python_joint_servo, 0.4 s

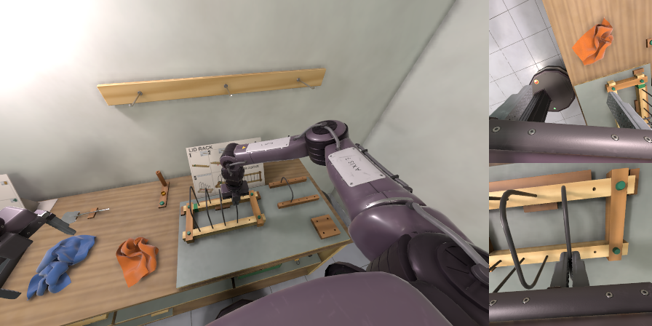R joints 85 28 -112 79 -64 -1 153, 520 -155 167, 0 0 -100, -18 -98 0, 5. L joints 155 62 -146 120 -81 24 -166, 398 327 429, 0 0 -100, 84 -54 0, 110. Torso joints 868. Base. Camera 132 -31 822, 65 -28 -70, -39 -92 0
right.servo_j([1.475, 0.482, -1.961, 1.382, -1.125, -0.012, 2.671])
right.gripper.move(0.005)
left.servo_j([2.704, 1.076, -2.555, 2.102, -1.412, 0.427, -2.901])
left.gripper.move(0.110)
torso.move(0.868)
base.move(0.000, 0.000, 0.000)

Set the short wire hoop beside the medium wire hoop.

right.servo_j([1.454, 0.464, -1.964, 1.351, -1.113, -0.014, 2.661])
right.gripper.move(0.000)
